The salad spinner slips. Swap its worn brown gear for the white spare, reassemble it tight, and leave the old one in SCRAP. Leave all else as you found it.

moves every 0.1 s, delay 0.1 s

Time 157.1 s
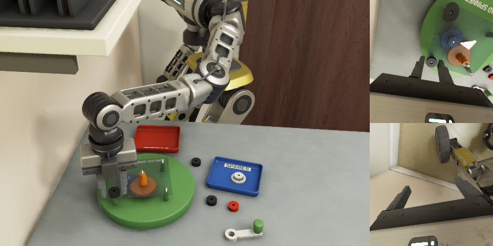C535 R481769635500600500546500411110e520656654 L465655405500600500600500501033e518610453

L500500500500558500500
L500500500500558500500
L500500500500557500500
L500500500500557500500
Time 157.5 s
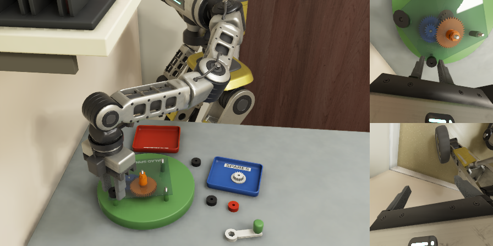C535 R481769635500600500546500411110e520656654 L465655405500600500565500424033e518609453

L500500500500558500500
L500500500500558500500
L500500500500557500500
L500500500500557500500
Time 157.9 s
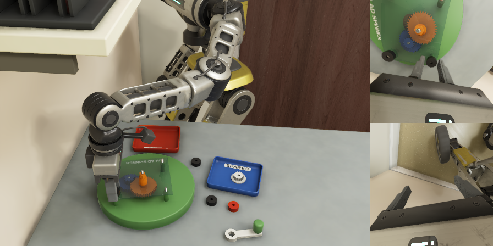C535 R481769635500600500546500411110e520656654 L465655405500600500473500404033e518608452

L500500500500558500500
L500500500500558500500
L500500500500557500500
L500500500500557500500
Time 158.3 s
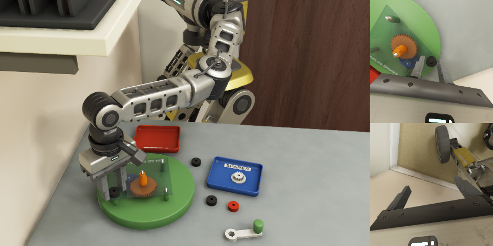C535 R481769635500600500546500411110e520656654 L465655405500600500414500449033e519607452

L500500500500558500500
L500499500500549500500
L500500499500526500500
hold
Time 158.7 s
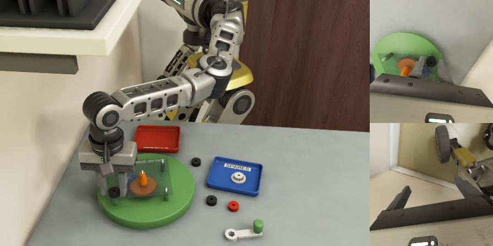C535 R481769635500600500546500411110e520656654 L465655405500600500401500514033e519606452

L500500500
hold
L500500500500500500467
hold
hold
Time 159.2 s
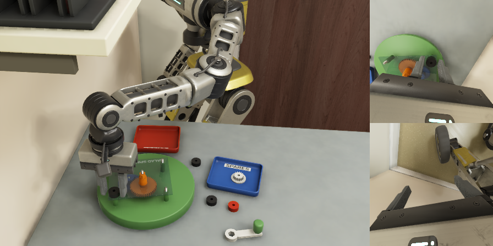C535 R481769635500600500546500411110e520656654 L465655405500600500401500514024e519606452

hold
L500500500500491500500
L500500500500469500500
L500500500500450500500
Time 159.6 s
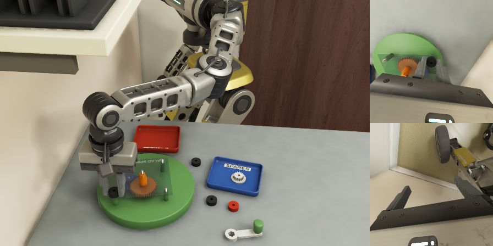C535 R481769635500600500546500411110e520656654 L465655405500600500402500483024e519606452

L500500500500443500500
L500500500500443500500e498505501
L500500500500443500500
L500500500500442500500
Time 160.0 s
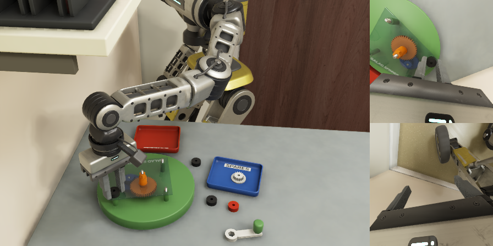C535 R481769635500600500546500411110e520656654 L465655405500600500441500420024e519608452

L500500500500442500500
L499500500500442500500
L499500500500443500500
L499500500500443500500
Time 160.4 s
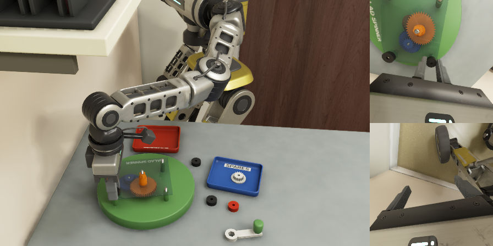C535 R481769635500600500546500411110e520656654 L465655405500600500524500403024e518608452

L500500500500442500500
L500500500500442500500
L500500500500443500500
L500500500500443500500
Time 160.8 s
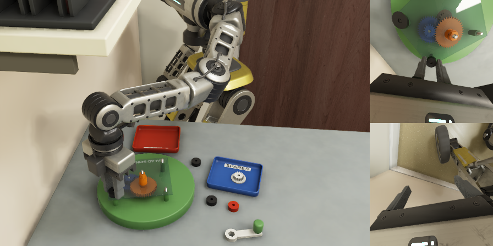C535 R481769635500600500546500411110e520656654 L465655405500600500589500455024e518609453

L500500500500442500500
L500500500500442500500
L500500500500442500500
L500500500500442500500
